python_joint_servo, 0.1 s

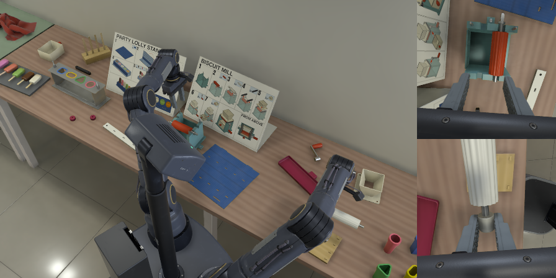R joints -5 35 9 80 -26 75 92, 521 -170 200, -4 -1 -100, -94 -34 4, 20. L joints 50 26 12 61 -13 84 -109, 405 573 224, 4 -15 -99, -94 -35 2, 47. Torso joints 499. Base. Camera -275 -559 1468, 39 53 -75, 80 -60 -1
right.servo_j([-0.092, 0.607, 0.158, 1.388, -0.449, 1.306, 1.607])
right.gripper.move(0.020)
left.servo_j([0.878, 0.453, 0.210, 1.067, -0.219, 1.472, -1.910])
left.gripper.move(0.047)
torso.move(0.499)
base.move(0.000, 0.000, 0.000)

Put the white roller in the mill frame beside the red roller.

right.servo_j([-0.094, 0.607, 0.157, 1.389, -0.452, 1.307, 1.610])
right.gripper.move(0.000)
left.servo_j([0.879, 0.454, 0.210, 1.066, -0.219, 1.472, -1.911])
base.move(-0.003, 0.011, 0.000)
